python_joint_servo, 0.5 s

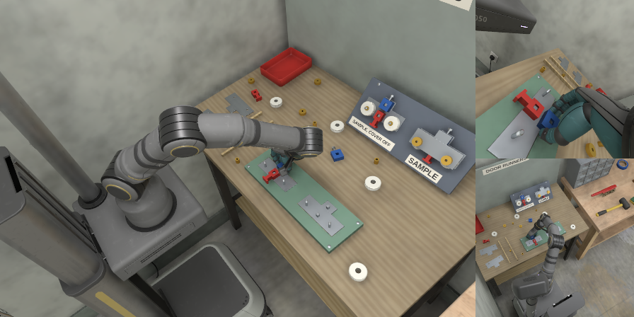R joints 52 43 28 92 15 68 -123, 435 -121 31, -2 0 -100, 4 100 0, 29, tips 13 16 104, 17 57 105, 4 58 105. Torso joints 542. Base. Camera 70 -662 891, 25 59 -77, 80 -57 -17
arm.servo_j([0.908, 0.743, 0.496, 1.600, 0.263, 1.181, -2.140])
arm.gripper.move(0.029)
arm.move_thumb(0.013, 0.016, 0.104)
arm.move_index(0.017, 0.057, 0.105)
arm.move_middle(0.004, 0.058, 0.105)
torso.move(0.542)
base.move(0.000, 0.000, 0.000)

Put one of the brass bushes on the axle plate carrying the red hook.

arm.servo_j([0.917, 0.679, 0.514, 1.601, 0.273, 1.243, -2.123])
arm.gripper.move(0.039)
arm.move_thumb(0.013, 0.014, 0.104)
arm.move_index(0.017, 0.064, 0.105)
arm.move_middle(0.004, 0.065, 0.105)
